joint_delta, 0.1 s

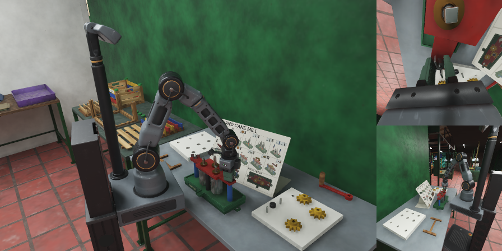R joints 14 18 127 0 35 -143, 402 -86 165, -1 0 -100, 77 64 -1, 22. Torso joints 577. Base. Camera -99 -1101 918, 28 87 -40, 94 -33 -7

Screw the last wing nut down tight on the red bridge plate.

R498500500495500793491
